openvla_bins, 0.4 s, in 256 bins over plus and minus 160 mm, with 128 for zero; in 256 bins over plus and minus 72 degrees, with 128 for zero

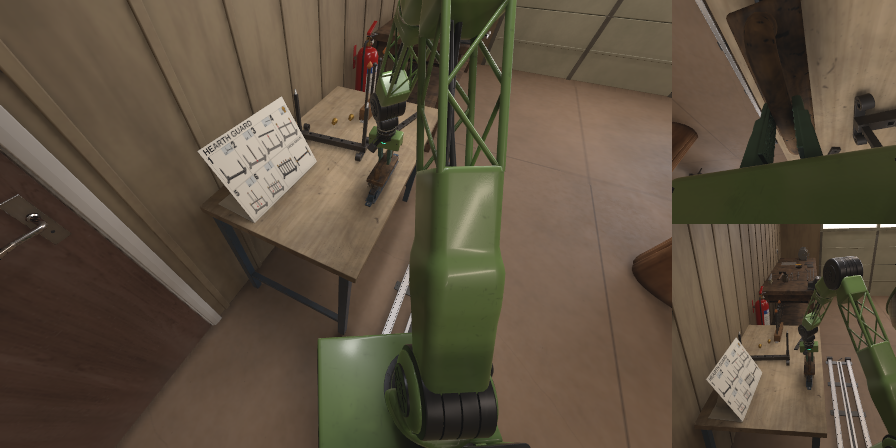R 189 -239 998, 12 55 82, -89 -32 34, 21. Base. Camera 1488, 0 -62 -78

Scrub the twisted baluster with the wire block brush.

145 103 148 128 128 128 0 128 128 128
